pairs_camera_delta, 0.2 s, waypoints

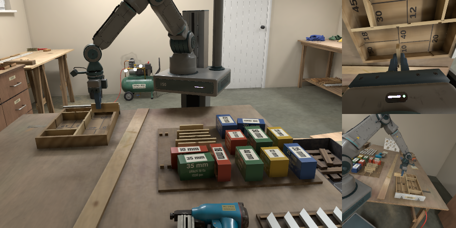R -311 -36 1223, 3 94 34, -5 -34 94, 8. Base. Camera 485, -3 -94 -34

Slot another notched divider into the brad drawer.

position x=-52 y=+25 z=+17 rotation rx=-0.1 ry=+0.1 rz=-0.3 grip=-8 | base forward=+0 left=+0 turn_left=+0.0
